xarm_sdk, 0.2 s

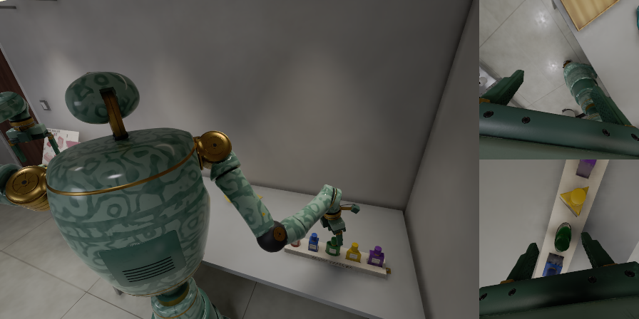R -71 -661 122, -3 -21 -98, -98 19 -1, 70. L 429 390 504, 0 0 -100, 0 -100 0, 110. Base. Camera -648 -137 899, 84 -23 -49, -31 -95 -8
right.set_servo_cartesian([-71.1, -660.6, 122.1, -179.4, -12.1, -101.1])
right.set_gripper_position(542)
left.set_servo_cartesian([429.4, 389.7, 504.5, 179.9, 0.1, 0.1])
left.set_gripper_position(850)
base.move(0.0, 0.0, 0.0)

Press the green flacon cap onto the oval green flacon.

right.set_servo_cartesian([-51.1, -676.7, 156.9, -179.4, -12.1, -100.6])
right.set_gripper_position(619)
left.set_servo_cartesian([429.6, 390.1, 504.3, 179.9, 0.1, 0.1])
base.move(0.0, 0.1, 0.0)
